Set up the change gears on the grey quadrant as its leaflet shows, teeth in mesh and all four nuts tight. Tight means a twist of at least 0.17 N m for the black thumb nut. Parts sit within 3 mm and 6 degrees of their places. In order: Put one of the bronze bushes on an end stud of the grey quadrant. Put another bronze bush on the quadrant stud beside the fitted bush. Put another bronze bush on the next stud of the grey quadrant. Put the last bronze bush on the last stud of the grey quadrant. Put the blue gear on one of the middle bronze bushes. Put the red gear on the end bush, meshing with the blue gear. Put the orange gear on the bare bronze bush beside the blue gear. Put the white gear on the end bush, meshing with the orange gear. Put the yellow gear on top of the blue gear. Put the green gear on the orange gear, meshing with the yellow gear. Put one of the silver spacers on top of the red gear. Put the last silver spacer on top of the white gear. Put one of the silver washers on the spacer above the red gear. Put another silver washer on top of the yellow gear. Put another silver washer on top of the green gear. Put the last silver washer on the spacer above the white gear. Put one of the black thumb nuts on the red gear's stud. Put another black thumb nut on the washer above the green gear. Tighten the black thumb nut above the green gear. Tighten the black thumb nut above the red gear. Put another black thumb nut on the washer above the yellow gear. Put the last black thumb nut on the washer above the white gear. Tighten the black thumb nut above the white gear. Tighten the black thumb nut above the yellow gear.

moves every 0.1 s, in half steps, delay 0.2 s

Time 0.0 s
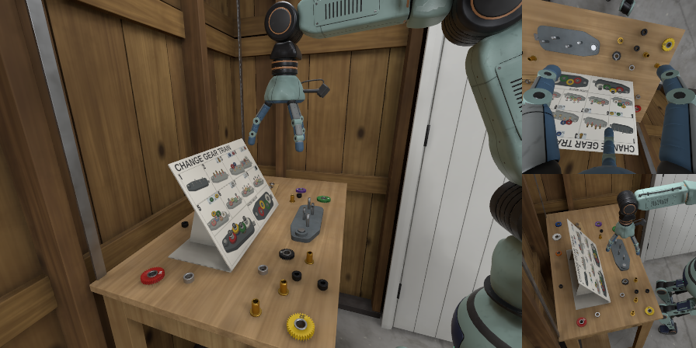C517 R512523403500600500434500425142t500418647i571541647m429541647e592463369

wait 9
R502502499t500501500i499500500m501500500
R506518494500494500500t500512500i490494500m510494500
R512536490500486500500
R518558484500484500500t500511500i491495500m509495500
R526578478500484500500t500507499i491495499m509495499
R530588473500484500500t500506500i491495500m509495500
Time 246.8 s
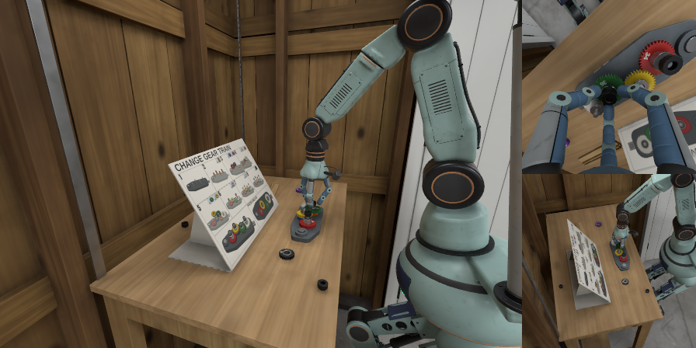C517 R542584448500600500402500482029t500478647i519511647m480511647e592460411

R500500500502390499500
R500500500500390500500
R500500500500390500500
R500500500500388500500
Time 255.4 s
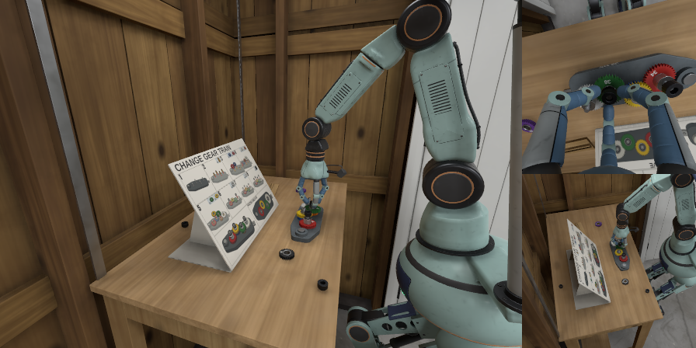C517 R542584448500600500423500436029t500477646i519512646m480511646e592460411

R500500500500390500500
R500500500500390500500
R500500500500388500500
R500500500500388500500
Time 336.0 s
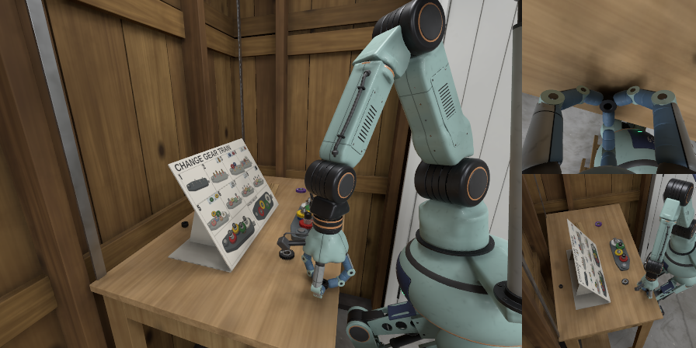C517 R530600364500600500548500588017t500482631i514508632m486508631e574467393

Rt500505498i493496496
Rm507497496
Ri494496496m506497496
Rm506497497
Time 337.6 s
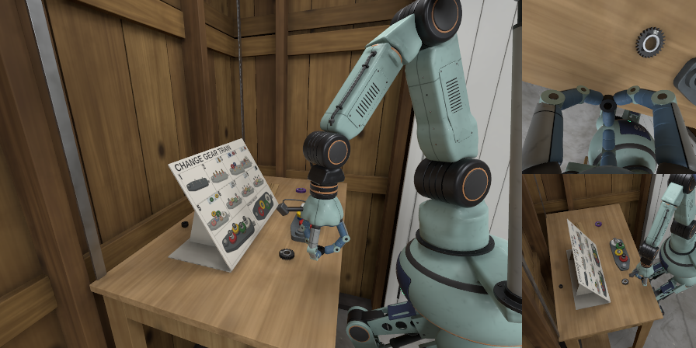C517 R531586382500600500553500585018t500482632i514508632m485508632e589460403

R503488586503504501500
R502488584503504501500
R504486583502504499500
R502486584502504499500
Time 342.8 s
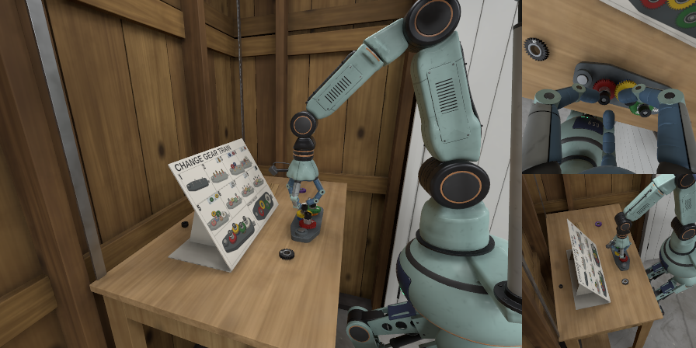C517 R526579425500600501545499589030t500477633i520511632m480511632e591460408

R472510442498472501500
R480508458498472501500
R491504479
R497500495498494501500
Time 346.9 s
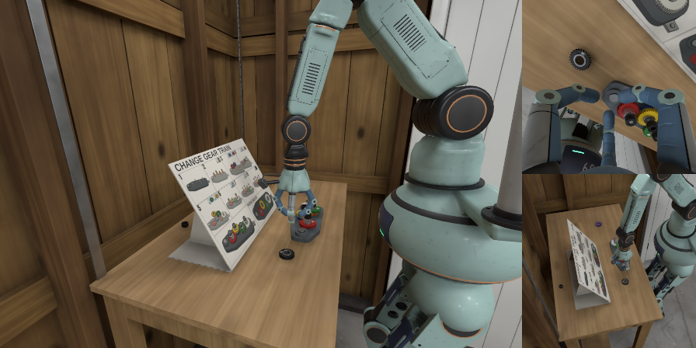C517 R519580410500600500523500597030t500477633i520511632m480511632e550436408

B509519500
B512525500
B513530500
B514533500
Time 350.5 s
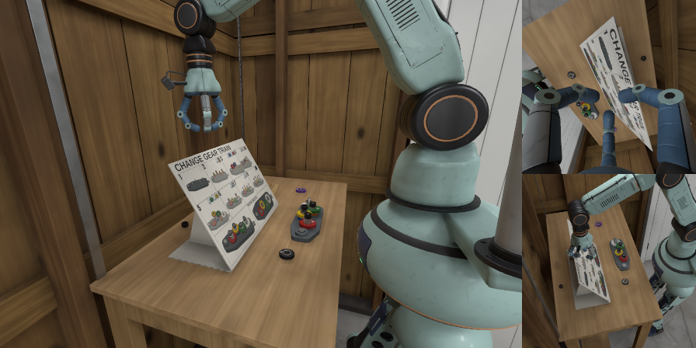C517 R458518414501600500465501594030t500477633i520511632m480511632e537429390

R424530566501484502500
R431554559501482502500
R447578547501482502500
R459592536501482502500
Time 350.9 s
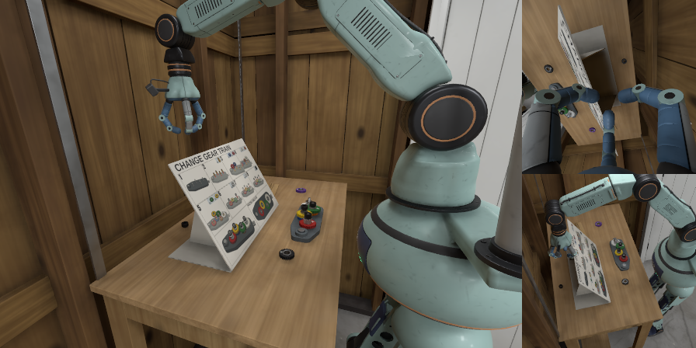C517 R442524429501600499453501588030t500477633i520511632m480512632e521443398

R470600527501484502500
R476604518501484502500
R483608514501482502500
R488610510501482502500
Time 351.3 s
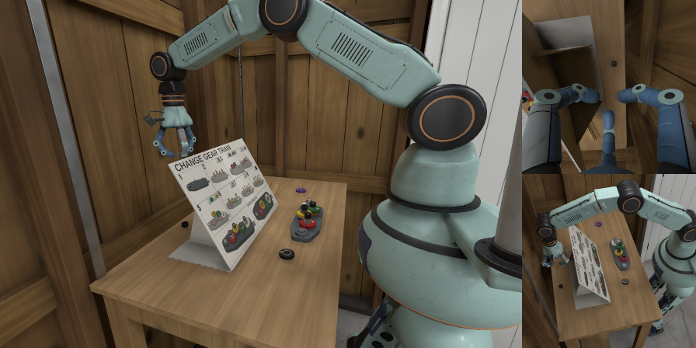C517 R435542435501600499444501583030t500477633i520511632m480512632e513454403

R493608507501482502500
R495606503501482502500
R497604502501482502500
R498598501501482502500
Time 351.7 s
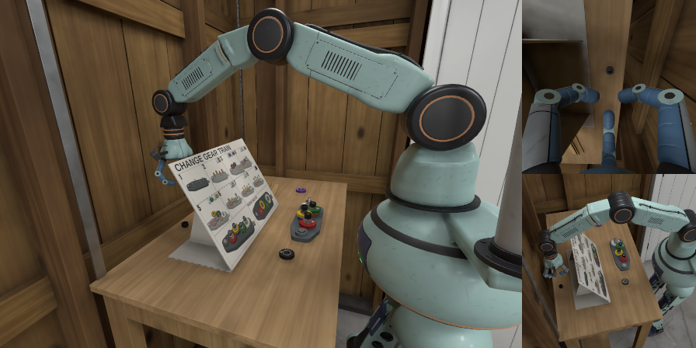C517 R432569437501600500432501573030t500477633i520511632m480512632e505469406

R498576501501484502500
R500556500500484500500
R500526500
R500508500
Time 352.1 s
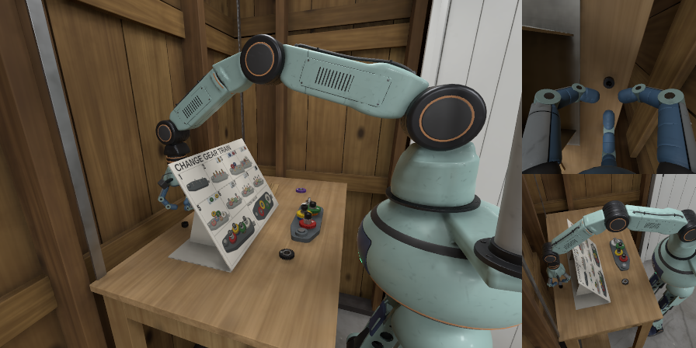C517 R432586437501600500423500563030t500477633i520511632m480512632e501479408

hold
hold
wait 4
R501500502500498500500
hold
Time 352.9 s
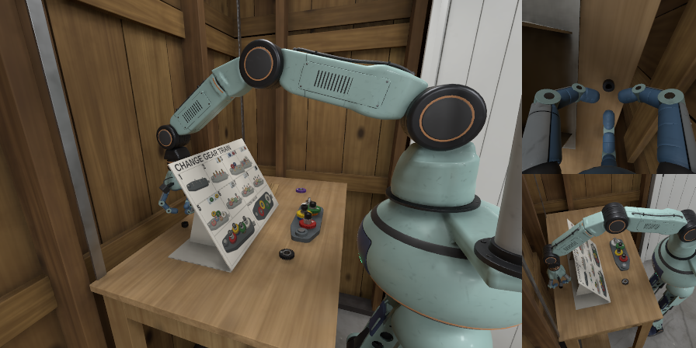C517 R432587437501600500422500563030t500477633i520511632m480512632e501480408

R500500500
hold
R500504500
R502518499
R503536501
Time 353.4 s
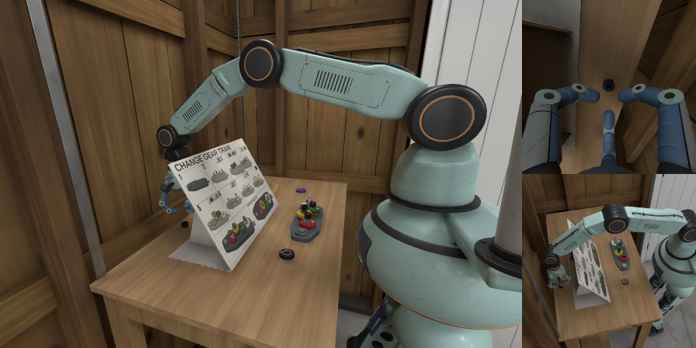C517 R432587437501600500422500562030t500477633i520511632m480512632e501480408

R500550500
R500552500499500503500
R500542500
R501526502
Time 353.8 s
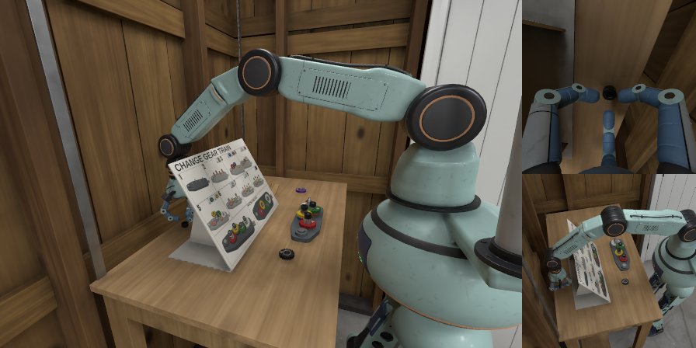C517 R432597437500600500422500562030t500477633i520511632m480512632e500486409

R500512500
R500504500
hold
hold
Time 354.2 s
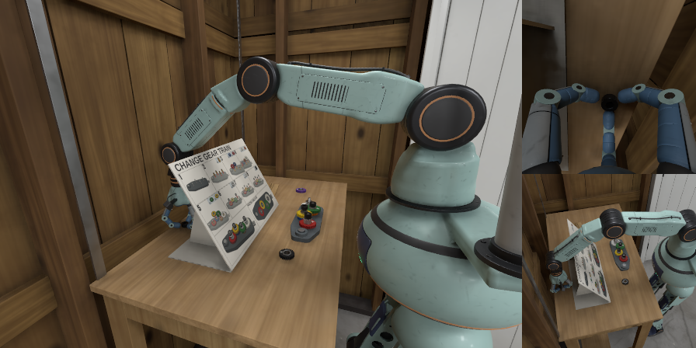C517 R433600437499600500422500562030t500477633i520511632m480512632e499488409

Rt500506500i496498500m504498500
hold
Rm504498500
Rt500503500i496498500m504498500
Rt500503497i494497496m506497496
Rt500506495i490494493m509495493
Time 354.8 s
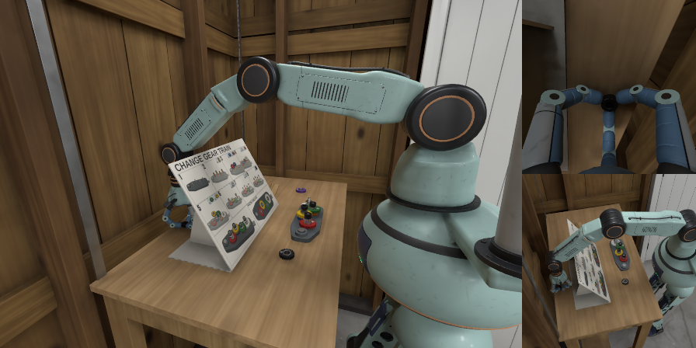C517 R433600437499600500422500562022t500482633i517510632m483510632e499488409

Rt500504496i493496495m507496495
Ri493496496
Rt500505498i493495496
Rt500505498
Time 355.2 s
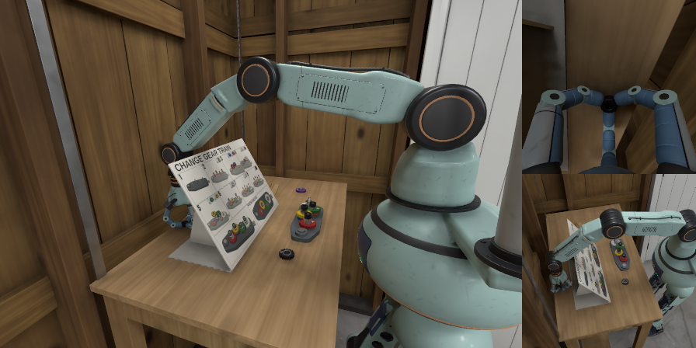C517 R433600437499600500422500562018t500483631i515509631m486508631e499488409

Rt500504498
Ri494496496
Rm506497497
hold
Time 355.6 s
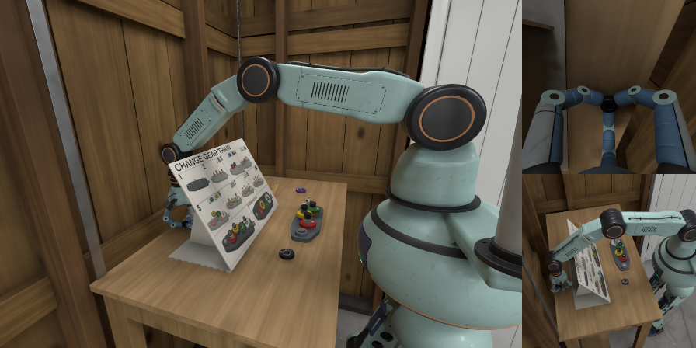C517 R433600437499600500422500562018t500483631i515508631m485508631e499488409

Rt500503498i495497497m505497498
R500496500
R500488500
R500474500m505498497
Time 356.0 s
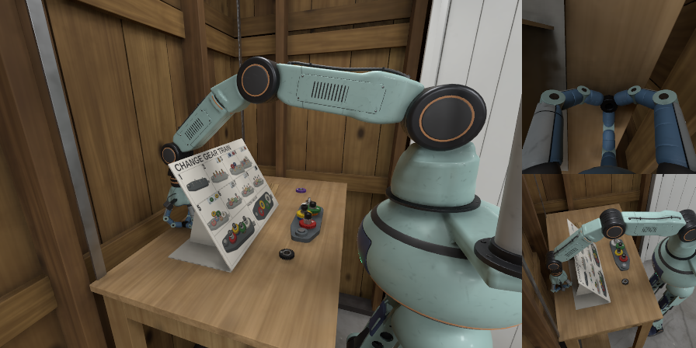C517 R433600437499600500422500562018t500483631i515508631m485508631e499488409

R500458500
R500440500i496497497
R503428501m504498497
R503416501
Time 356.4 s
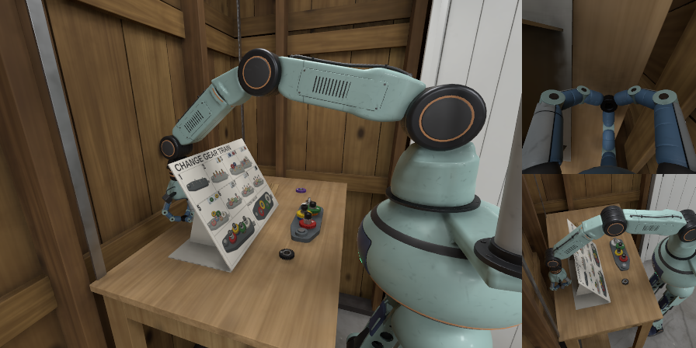C517 R433591437499600500422499562018t500483631i515508631m485508631e501482408

R504410499
R503410501i494496497m505497497
R506412501i495497497
R508412502
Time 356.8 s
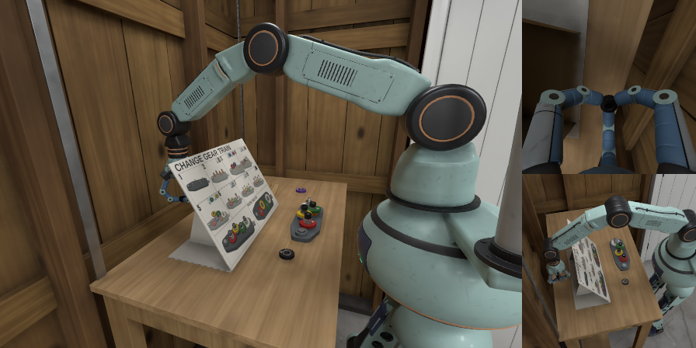C517 R433572437499600500422499562018t500483631i515508631m485508631e505470407

R508410502
R511410502t500504498i494496496
R514414503
R518412505
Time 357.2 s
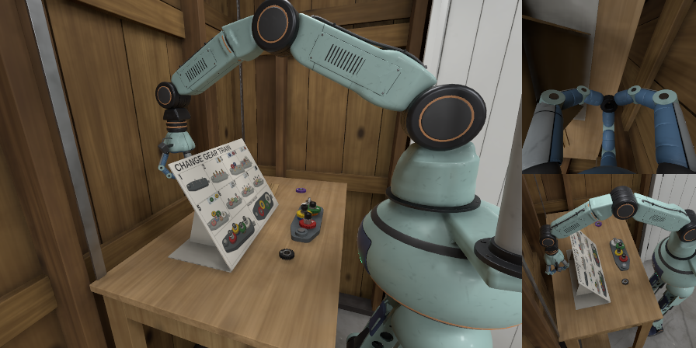C517 R435553438499600500422499562018t500483631i515508631m485508631e510459405

R522414505
R528416506
R533420507i495496497m504498498
R544424509
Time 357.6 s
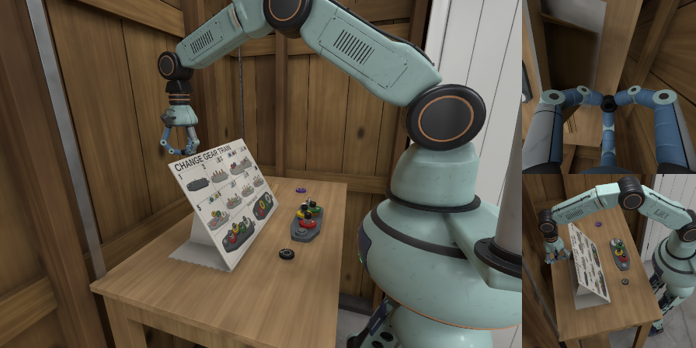C517 R440534439499600500422499562018t500483631i515508631m485508631e517449404

R555434512
R566450514m505497497
R577468516501502497500t500505497i494496495m506497496
R584484519i493495495m507496496
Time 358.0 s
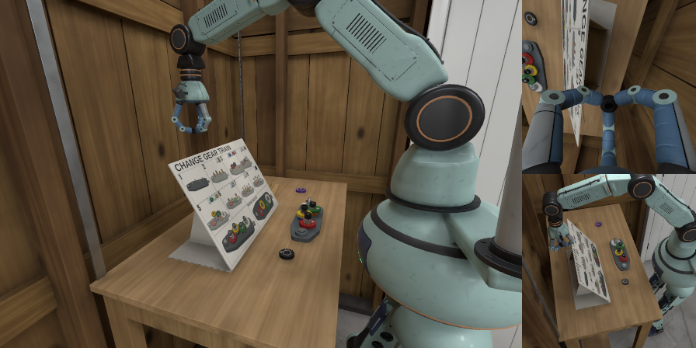C517 R449521441499600500422499562018t500483631i515508631m485508631e525441403

R587494520499500498500t500506497i492495495
R587500520m507496495
R589500519
R587500517
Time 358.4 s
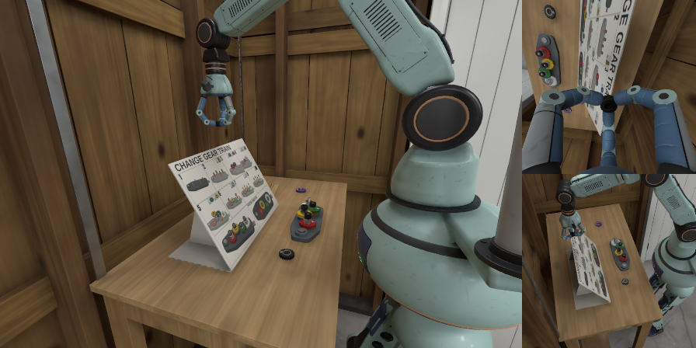C517 R470518445499600500422500562017t500483631i515508631m485508631e541429400

R586500518
R586500518
R586500518
R587498520
